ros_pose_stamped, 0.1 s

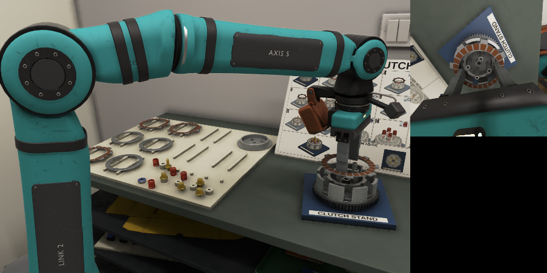R 459 -472 960, 0 -1 -100, -95 31 -1, 65. Camera -291 -443 1312, 86 35 -37, 35 -94 -6
pose: {position: {x: 0.4592, y: -0.4724, z: 0.9599}, orientation: {x: 0.587, y: -0.809, z: 0.005, w: 0.001}}
gripper: {position: 0.0645}

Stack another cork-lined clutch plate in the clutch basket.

pose: {position: {x: 0.4595, y: -0.4721, z: 0.9534}, orientation: {x: 0.587, y: -0.809, z: 0.005, w: 0.001}}
gripper: {position: 0.0675}
